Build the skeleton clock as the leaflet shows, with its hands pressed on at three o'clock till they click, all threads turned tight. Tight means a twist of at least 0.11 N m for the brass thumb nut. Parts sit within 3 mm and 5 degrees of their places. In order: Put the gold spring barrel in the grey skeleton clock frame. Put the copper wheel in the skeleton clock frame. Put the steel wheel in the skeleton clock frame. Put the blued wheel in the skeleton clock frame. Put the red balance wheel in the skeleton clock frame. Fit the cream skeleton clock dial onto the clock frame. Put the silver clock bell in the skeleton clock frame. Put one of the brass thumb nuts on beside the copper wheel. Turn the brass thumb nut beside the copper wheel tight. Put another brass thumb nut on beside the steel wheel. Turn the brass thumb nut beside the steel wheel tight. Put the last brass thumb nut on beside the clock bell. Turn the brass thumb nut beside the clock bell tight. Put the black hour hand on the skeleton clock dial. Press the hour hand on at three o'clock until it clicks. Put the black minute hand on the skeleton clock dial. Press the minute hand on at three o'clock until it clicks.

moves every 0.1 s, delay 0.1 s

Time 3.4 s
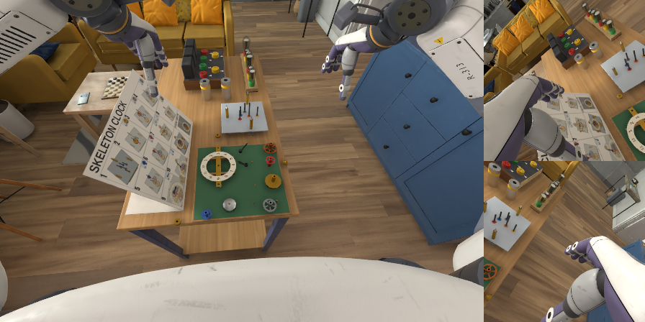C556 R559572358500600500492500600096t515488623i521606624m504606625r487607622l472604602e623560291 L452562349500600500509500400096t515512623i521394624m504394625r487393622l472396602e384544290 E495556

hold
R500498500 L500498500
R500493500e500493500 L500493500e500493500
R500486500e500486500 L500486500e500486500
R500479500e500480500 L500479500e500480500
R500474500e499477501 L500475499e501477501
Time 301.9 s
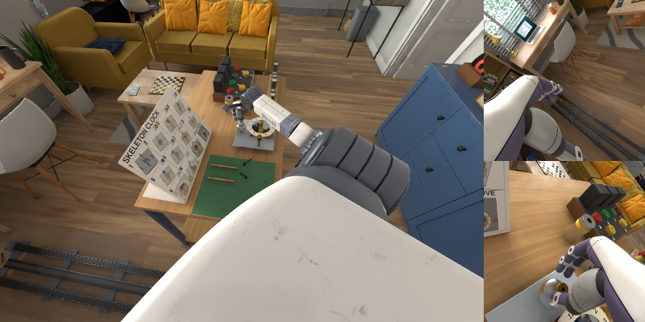C555 R496660419500600500461500592028t515522625i524565625m506565625r490540566l479539560e559609333 L381563276500600500578500438096t515512623i521394624m504394625r487393622l472396602e376544187 E448555

R497500516t500509499
R503501516t498511498
R507501513t496508498
R512501507t494506498
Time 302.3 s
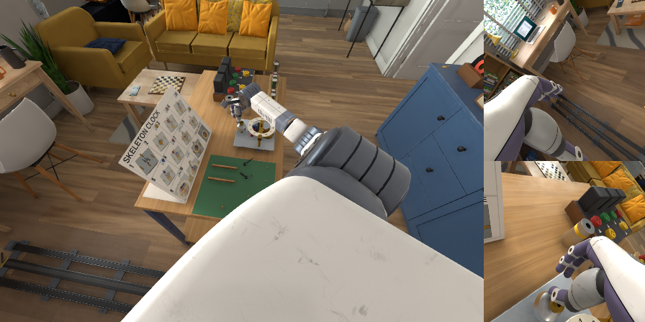C555 R495660424500600500461500592021t518529624i524565625m506565625r490540566l479539560e554608336 L381563276500600500578500438096t515512623i521394624m504394625r487393622l472396602e377544186 E448555

R512500501t498500500
R512500495t500497501
R509499490t501496501
R506500487t501495501
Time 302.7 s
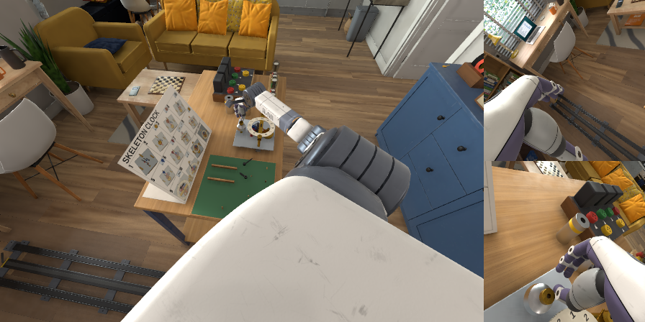C555 R499660425500600500461500592017t514533623i524565625m506565625r490540566l479539560e557608336 L381563276500600500578500438096t515512623i521394624m504394625r487393622l472396602e376544186 E448555

R503501486t501492502
R498502486t503490502
R493502487t504491502
R488501492t506494501
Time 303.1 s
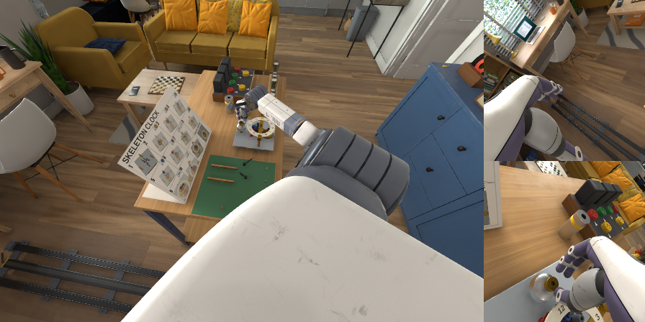C555 R500660420500600500461500592023t512527624i524565625m506565625r490540566l479539560e561608333 L380563276500600500578500438096t515512623i521394624m504394625r487393622l472396602e376544186 E448555

R487501498
R488501505t503500500
R490500509t501502500
R494500512t500503500
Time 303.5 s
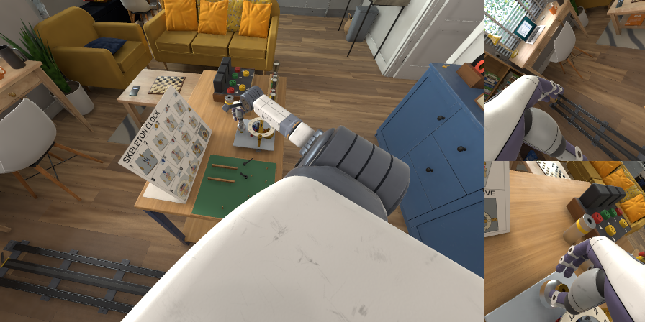C555 R496660420500600500461500592028t518522625i524565625m506565625r490540566l479539560e559609333 L381563276500600500578500438096t515512623i521394624m504394625r487393622l472396602e376544186 E448555

R498500514t498505499
R502500514t497507499
R507501512t495507499
R511501507t493507499
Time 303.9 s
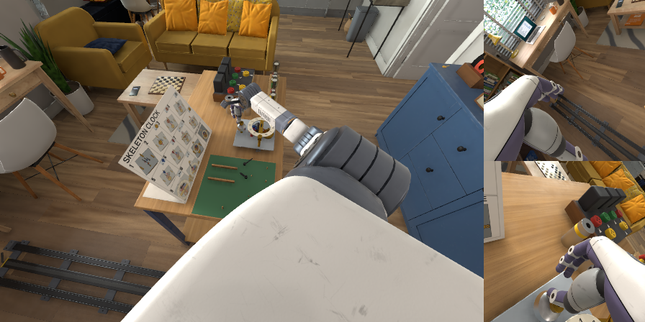C555 R495660425500600500461500592024t521526625i524565625m506565625r490540566l479539560e554609336 L381563276500600500578500438096t515512623i521394624m504394625r487393622l472396602e377544187 E448555

R513500502500499500500t493503499
R513500495t496500500
R511500490t497499500
R506500487t499498500
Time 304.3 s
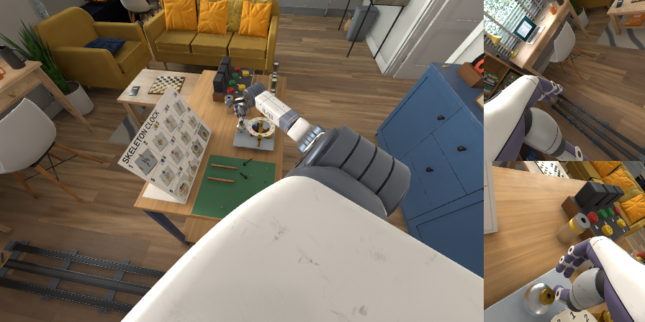C555 R499660424500600500460500592018t513532624i524565625m506565625r490540566l479539560e556607336 L381563276500600500578500438096t515512623i521394624m504394625r487393622l472396602e376544186 E448555

R502501486t501496501
R498501488
R493501489t504494501
R489500493t506496501
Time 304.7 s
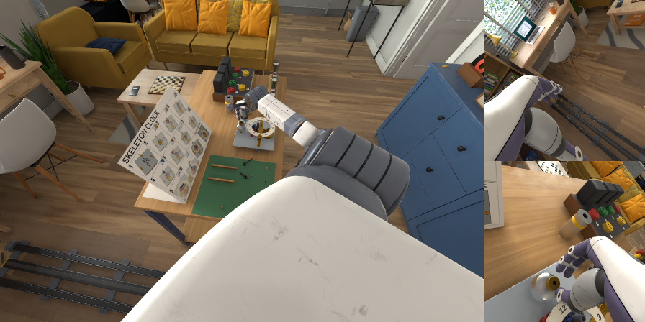C555 R500660420500600500460500592021t510530624i524565625m506565625r490540566l479539560e561608333 L380563276500600500578500438096t515512623i521394624m504394625r487393622l472396602e376544186 E448555

R487500498t507498501
R487499504t506501500
R489500509
R493500513t502505499
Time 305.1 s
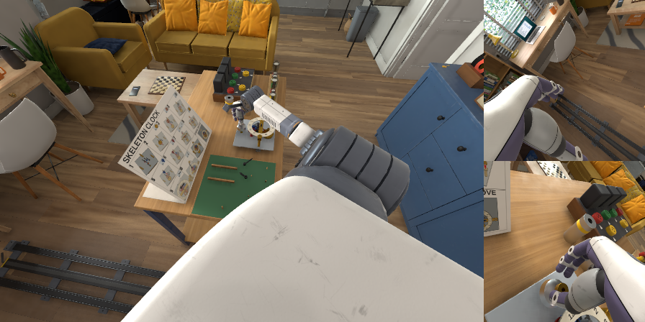C555 R496660419500600500460500592028t516522625i524565625m506565625r490540566l479539560e559609333 L381563276500600500578500438096t515512623i521394624m504394625r487393622l472396602e376544187 E448555

R497500515t500507499
R502500515t498509499
R507501512t496507499
R511500508t494505499
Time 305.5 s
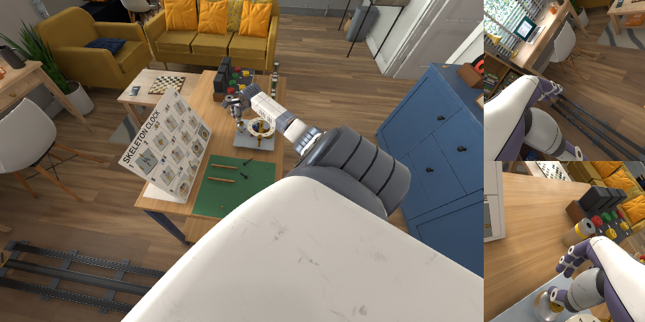C555 R495660424500600500460500592022t521528625i524565625m506565625r490540566l479539560e554609336 L381563276500600500578500438096t515512623i521394624m504394625r487393622l472396602e377544186 E448555

R512500502t495502499
R512500495t497499500
R510500490t499497500
R506500487t500495501
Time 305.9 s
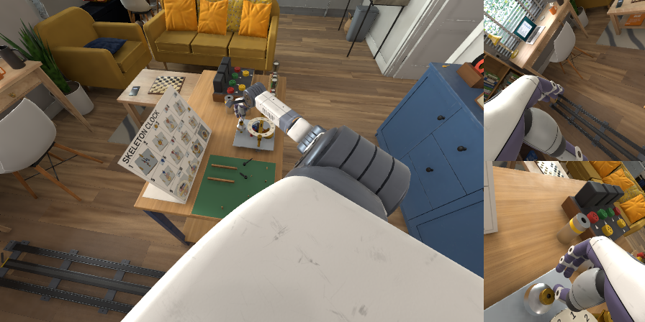C555 R499660424500600500460500592017t514533623i524565625m506565625r490540566l479539560e556608335 L381563276500600500578500438096t515512623i521394624m504394625r487393622l472396602e376544186 E448555

R502501486t501493502
R498502485t503491502
R495502486t504492502
R494501491t505495501
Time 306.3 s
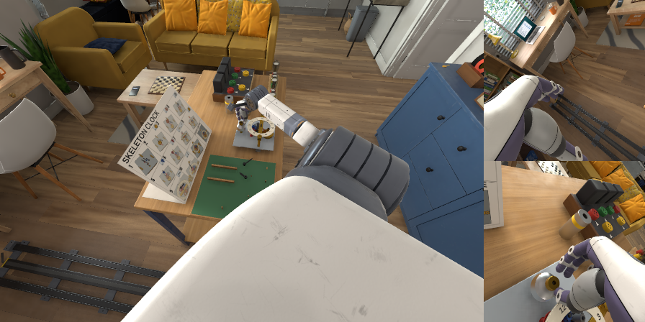C555 R500660419500600500460500592023t512527624i524565625m506565625r490540566l479539560e561608333 L380563276500600500578500438096t515512623i521394624m504394625r487393622l472396602e376544186 E448555

Rt503499500
Rt500502500
Rt499503499
hold
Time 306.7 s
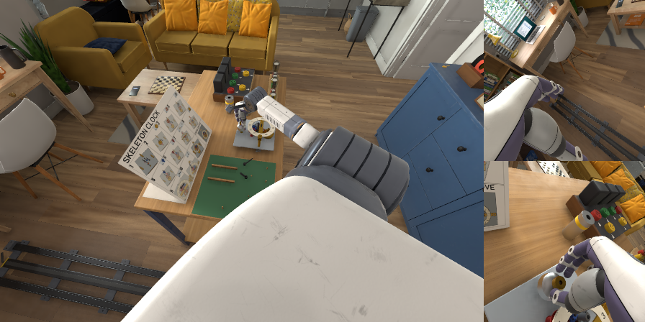C555 R499660418500600500460500592024t516526625i524565625m506565625r490540566l479539560e562609332 L381563276500600500578500438096t515512623i521394624m504394625r487393622l472396602e376544186 E448555

R498499500
R493499501t500502500
R489499504t500502500
R489500508
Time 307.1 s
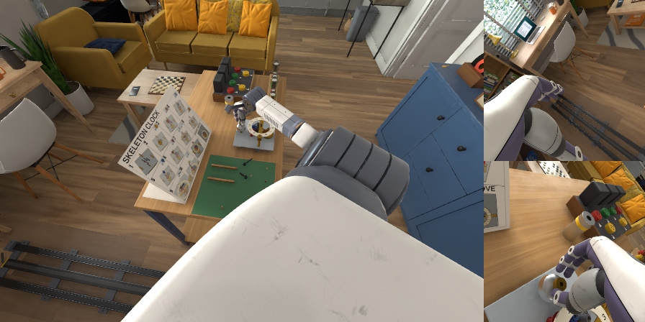C555 R498660418500600500460500592025t514525625i524565625m506565625r490540566l479539560e560609332 L381563276500600500578500438096t515512623i521394624m504394625r487393622l472396602e376544186 E448555

R491499512t501505499
R494500515t500508499
R499500516t498511499
R505500515t496511498
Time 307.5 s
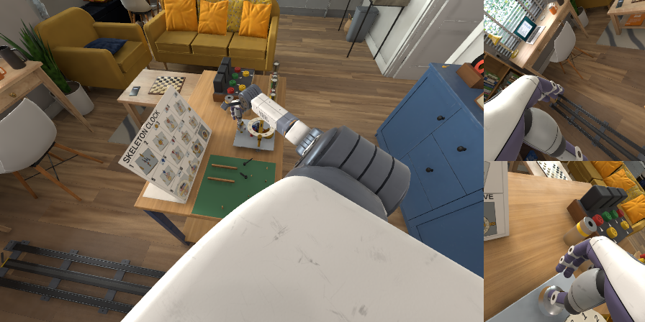C555 R494660422500600500460500592026t519525625i524565625m506565625r490540566l479539560e556609335 L381563276500600500578500438096t515512623i521394624m504394625r487393622l472396602e376544187 E448555

R510500511t494508498
R513500505
R512500498t498498500
R511500492t501496501
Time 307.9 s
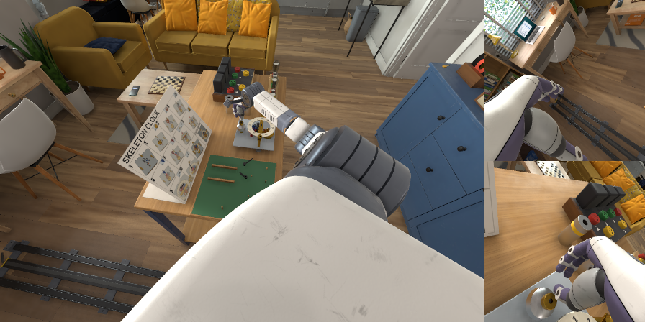C555 R498660425500600500460500592017t514533623i524565625m506565625r490540566l479539560e555608336 L381563276500600500578500438096t515512623i521394624m504394625r487393622l472396602e376544186 E448555

R508500489t501495501
R504501487t502494501
R500501486t502492502
R495501487t503493502
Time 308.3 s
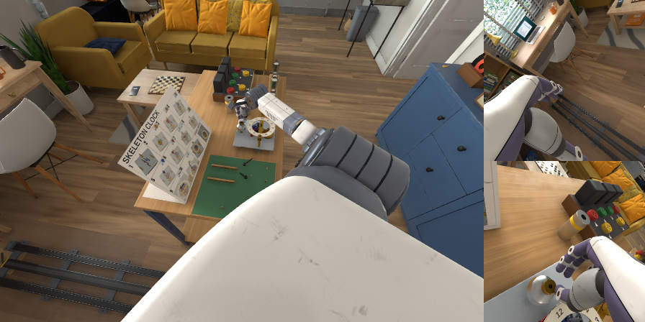C555 R501660421500600500460500592019t512532623i524565625m506565625r490540566l479539560e560608333 L381563276500600500578500438096t515512623i521394624m504394625r487393622l472396602e376544186 E448555

R491501490t505494501
R488501496
R488501502t503500500
R489500507t502502500
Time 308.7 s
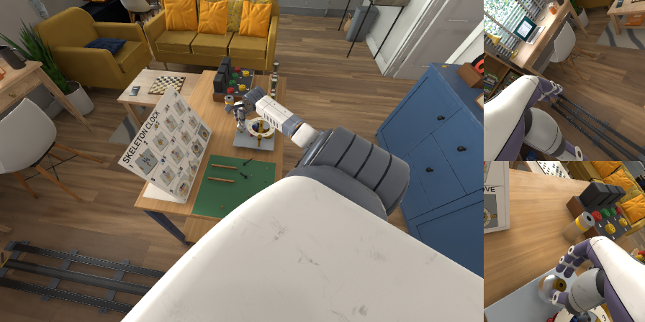C555 R498660419500600500460500592026t516524625i524565625m506565625r490540566l479539560e560609332 L381563276500600500578500438096t515512623i521394624m504394625r487393622l472396602e376544186 E448555

R492500511t501503500
R495500513t499506499
R500500514t498508499
R505500514t496509499
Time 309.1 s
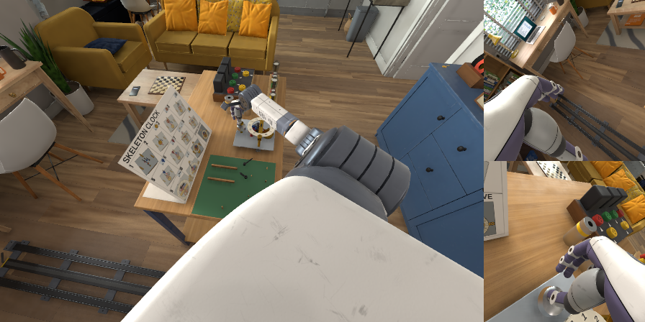C555 R494660423500600500460500592026t520524625i524565625m506565625r490540566l479539560e555609335 L381563276500600500578500438096t515512623i521394624m504394625r487393622l472396602e376544187 E448555

R509501510t494507499
R513501505t492505499
R513500498t495501499
R512499492t497499500
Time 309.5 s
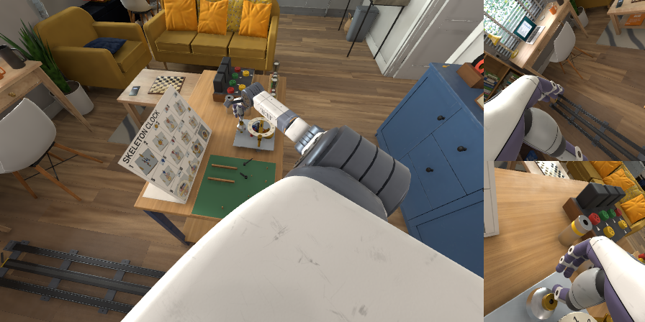C555 R498661425500600500460500592018t515533624i524565625m506565625r490540566l479539560e555608336 L381563276500600500578500438096t515512623i521394624m504394625r487393622l472396602e376544186 E448555

R508500488t499497500
R504501487t500496501
R500501487t502495501e510500495
R495501488t503494501
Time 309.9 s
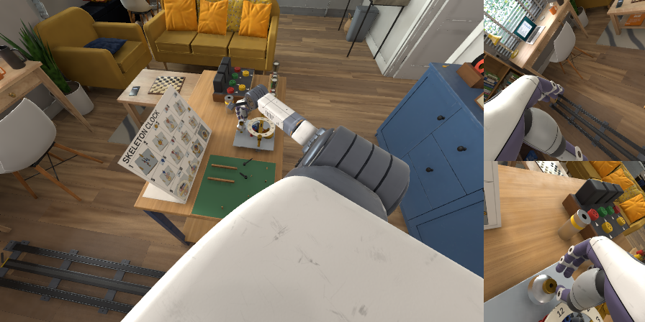C555 R501660421500600500460500592018t511532623i524565625m506565625r490540566l479539560e560608333 L381563276500600500578500438096t515512623i521394624m504394625r487393622l472396602e376544186 E448555

R491500491t505495501
R488500496
R487500502t505500501
R488500507
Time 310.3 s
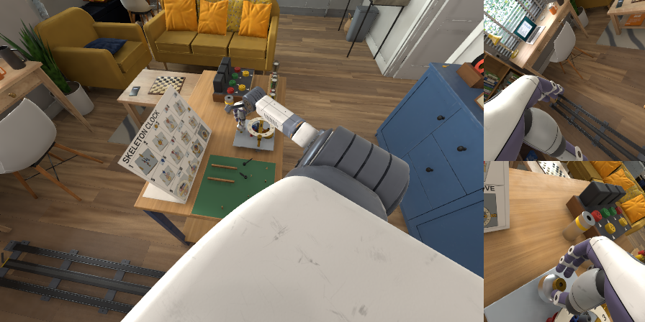C555 R498661419500600500460500592026t514524625i524565625m506565625r490540566l479539560e561609333 L381563276500600500578500438096t515512623i521394624m504394625r487393622l472396602e376544187 E448555

R492500511t502504500
R496500514t500506499
R500500515
R505500514t496507498
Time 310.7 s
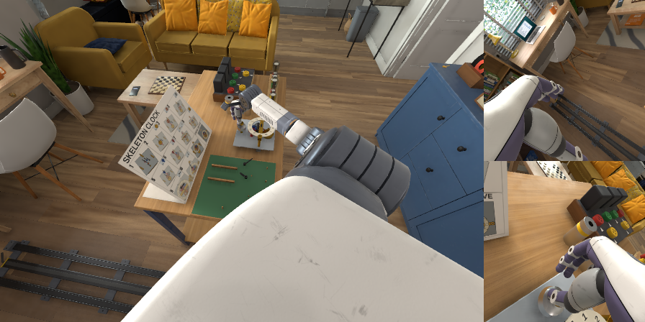C555 R494660423500600500460500592025t520525625i524565625m506565625r490540566l479539560e556609335 L381563276500600500578500438096t515512623i521394624m504394625r487393622l472396602e376544186 E448555

R509500510t494507498
R513500505t493504499
R513500498t495501500
R511500492t498499500
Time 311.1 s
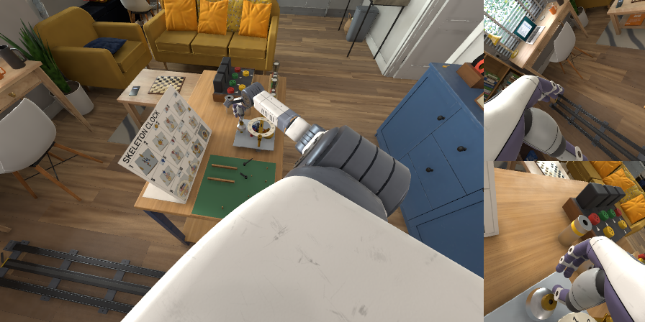C555 R498660425500600500460500592019t515532624i524565625m506565625r490540566l479539560e555607336 L381563276500600500578500438096t515512623i521394624m504394625r487393622l472396602e376544186 E448555

R508500488t501497501
R505501487t502495501
R500501486t503493502
R496501485t503490502
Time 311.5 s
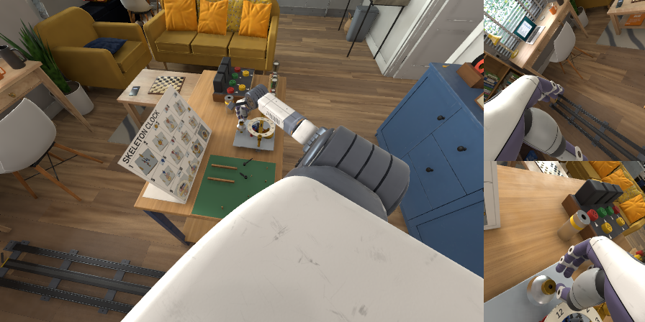C555 R501660422500600500460500592014t512536622i524565625m506565625r490540566l479539560e560607334 L381563276500600500578500438096t515512623i521394624m504394625r487393622l472396602e376544186 E448555

R495501486t505487503
R495501490t508487503
Rt505496501
Rt500502500
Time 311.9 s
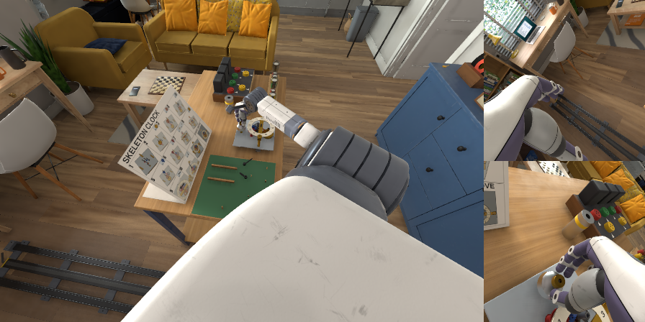C555 R500660418500600500460500592026t517524625i524565625m506565625r490540566l479539560e562609332 L381563276500600500578500438096t515512623i521394624m504394625r487393622l472396602e376544187 E448555

Rt498504499
Rt498504499
hold
Rt500505500i500496500m500495500
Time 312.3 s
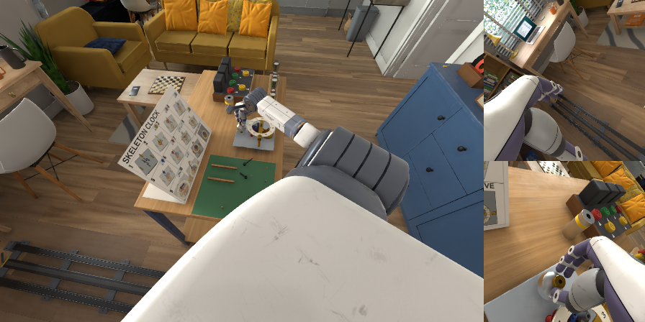C555 R499661418500600500460500592023t515527624i524565625m506565625r490540566l479539560e562609332 L381563276500600500578500438096t515512623i521394624m504394625r487393622l472396602e376544186 E448555

Rt500505500
Rt499500500i500496500m500495500
Rt500499500i500496500m500495500
Ri500496500m500495500
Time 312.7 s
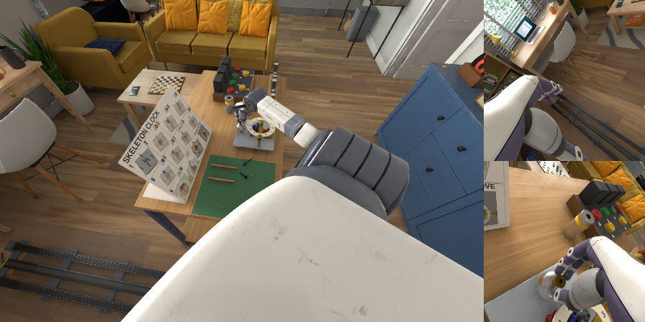C555 R500661418500600500460500592017t515528625i524561625m506560625r490540566l479539560e562609332 L381563276500600500578500438096t515512623i521394624m504394625r487393622l472396602e376544186 E448555

Ri500495500m500495500
Rt500504499i499500500m500499499
Rt501514496i499497498m500495497r500500498l500500499
Rt502523493i498492497m499491495r500500497l501500497
Rt503527490i498488495m499488493
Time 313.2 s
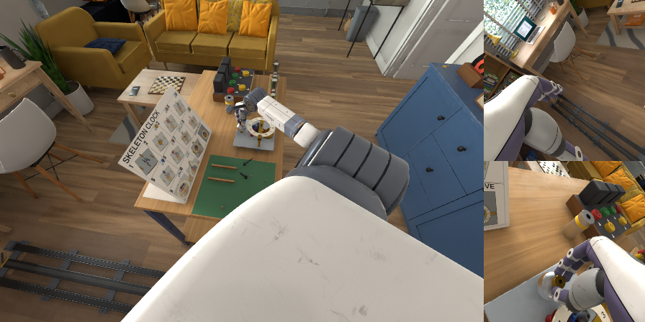C555 R500661418500600500460500592014t515530624i524559625m506557625r490540565l479539559e562609332 L381563276500600500578500438096t515512623i521394624m504394625r487393622l472396602e376544186 E448555

R500501500500503500500r500500497l501500497
R500502499500509500500t502525491i498488495m499487494r500500497
R500502499500517500500l500500498
R500502499500527500500r500500497l500500498
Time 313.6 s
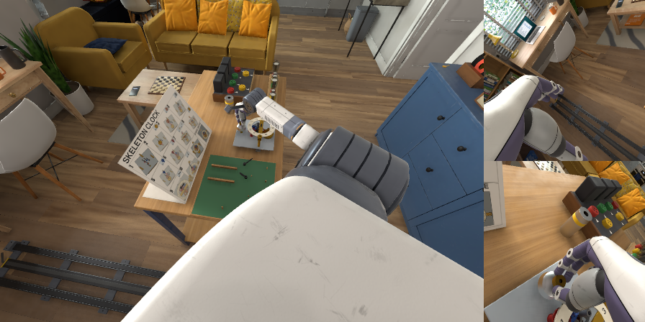C555 R500661418500600500468500595011t514531624i525558625m505556625r491540561l479539556e561610331 L381563276500600500578500438096t515512623i521394624m504394625r487393622l472396602e376544186 E448555

R500502499500538500500
R500502500500549500500t506524491i496488495m501489494r500500497l500501498
R500502500500557500500
R500502500500559499500e439506507
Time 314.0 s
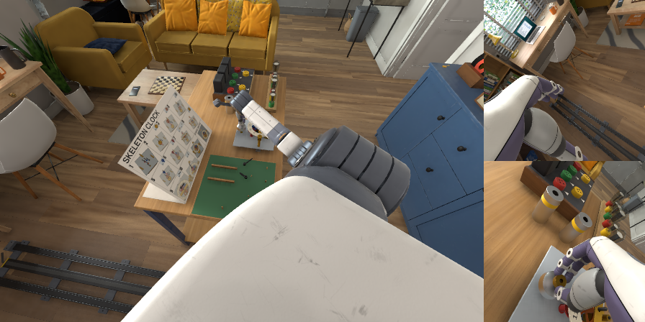C555 R500661418499600500523500597010t512532624i524558625m505556625r491540558l479540553e550616329 L381563276500600500578500438096t515512623i521394624m504394625r487393622l472396602e376544186 E448555

R499502500499560499500t507524491r499501499l500501498
R499501500499560500500
R499501500500555500500
R499501500500546499500t511524491r500501499l500501499
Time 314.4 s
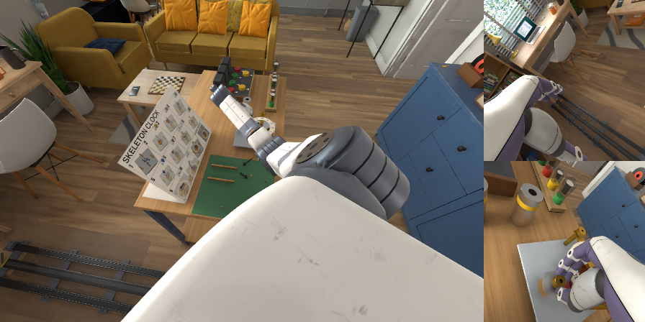C555 R500661417499600500587501550011t509532623i523558625m506557625r490541557l478541551e525616333 L381563276500600500578500438096t515512623i521394624m504394625r487393622l472396602e376544187 E448555

R498501500500532499500
R498501500499516499500t515524491i498487495m499488494r500502499
hold
R499500502500501500500t516522492i497485494
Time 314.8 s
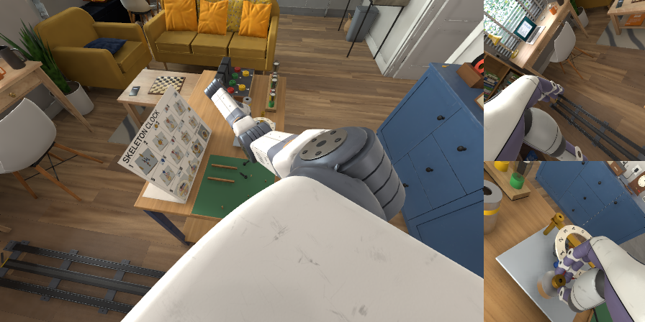C555 R500661417500600500599500515008t508534623i524559625m506555624r490542556l478542551e512607339 L381562276500600500578500438096t515512623i521394624m504394625r487393622l472396602e376544187 E448555

hold
Rt512517495i498488496m500495498
R498500504500498501500t504506499i500496499m500499500
R498500504500495501500t500499500i501501500m500502501
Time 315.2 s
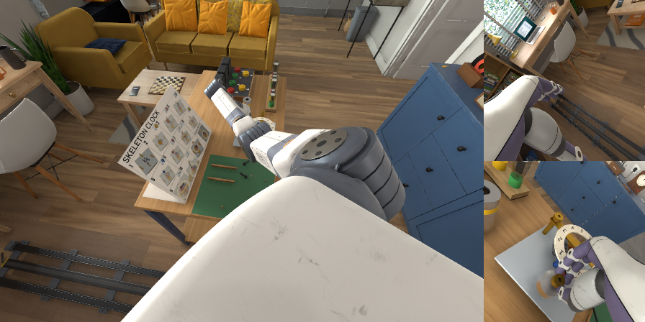C555 R500661417500600500599500515007t509534623i524559625m505553624r490543556l478542551e511607339 L381562276500600500578500438096t515512623i521394624m504394625r487393622l472396602e376544187 E448555

R499501504501490500500t500497500i500503500m500504500
R499501503501484500500t500496499i500503499m500504499
R499501503500473500500t501497500
R500500502500463500500e539521486
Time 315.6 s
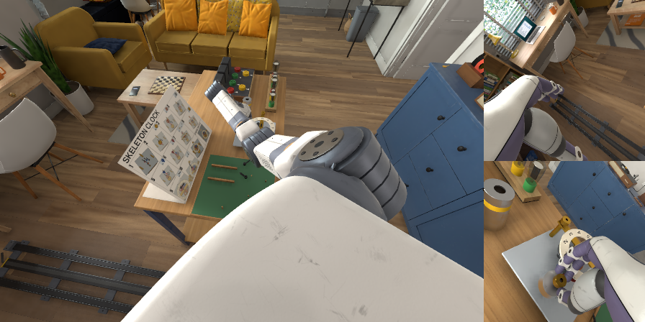C555 R500661417500600500595500531015t508530622i524563625m505558624r490543556l478542551e515610337 L381563276500600500578500438096t515512623i521394624m504394625r487393622l472396602e376544186 E448555

R500500501500459500500t500501500
R500500500500460501500
R500500500500461501500t500501500m500499500
R500500500500462500500
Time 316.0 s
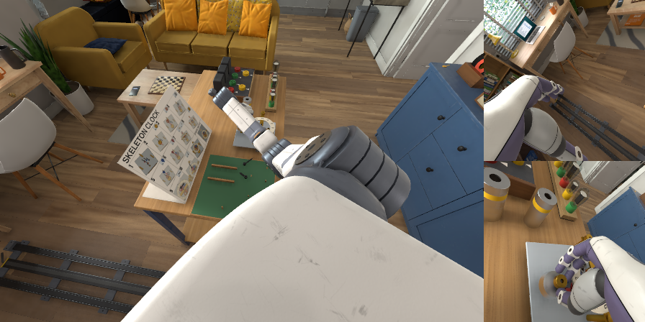C555 R499661417500600500564500577017t508530623i524563625m505559624r490543556l478542551e530617331 L381562276500600500578500438096t515512623i521394624m504394625r487393622l472396602e376544186 E448555

R500500500500463500500
R500500500500466500500m500498500e538494498
R500500500500478501500
hold
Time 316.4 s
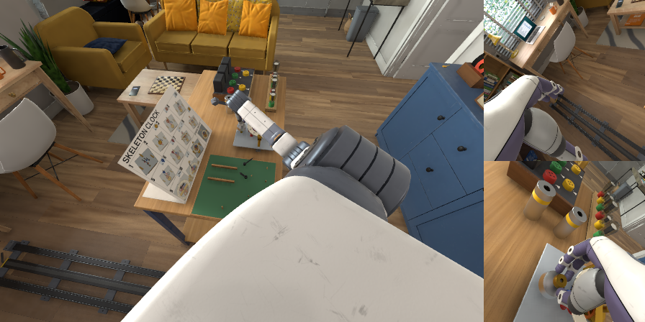C555 R500661417501600500520500598016t508530623i524563625m505558624r490543556l478542551e546617329 L381563276500600500578500438096t515512623i521394624m504394625r487393622l472396602e376544186 E448555

Rm500499499
hold
hold
Rt507503502i499497501m502503502r500497510l501497509
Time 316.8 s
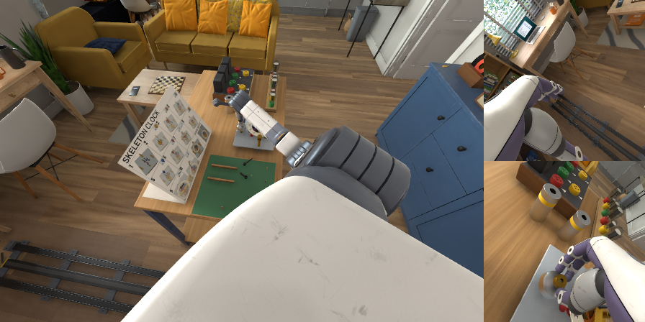C555 R500661417500600500517500599016t508530623i524563625m505558624r490543556l478542551e549617329 L381563276500600500578500438096t515512623i521394624m504394625r487393622l472396602e376544186 E448555

hold
Rt505499501i499496500m501502501
Ri500496500
Rt502512497i499495498m499494498r500501500l500500499
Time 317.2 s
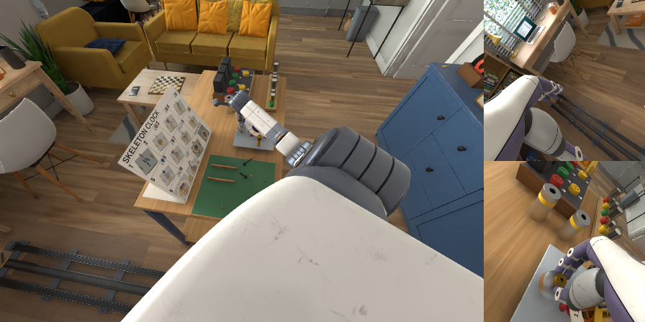C555 R499661417500600500517500599017t514530625i524561626m506561626r490540566l479539559e549617329 L381563276500600500578500438096t515512623i521394624m504394625r487393622l472396602e376544186 E448555

R500500500t502520494i499493497m499491496r500500497l500500497
R500500500500503500500m500492497l501500497
R500500500500508500500t502520494i499493498m500492497r500500497l501501497
R499500501500517500500i498492498r500500497
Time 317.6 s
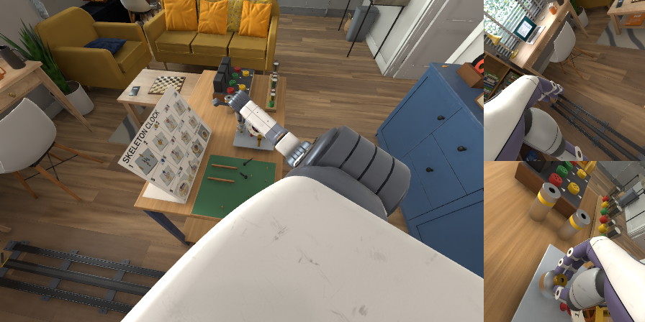C555 R499661417499600500520500598013t514532624i524560625m506559625r490540563l479539557e548617329 L381563276500600500578500438096t515512623i521394624m504394625r487393622l472396602e376544186 E448555

R499500501500526500500t502520493i498491497m500491496r500500497l500500498
R500500501500537499500t504523492i498490497m500489495r500500497l500500498
R500500501500548499500t506525490i498489496m499488494r500501497l500500498
R500500501500555500500t509526490l500501498
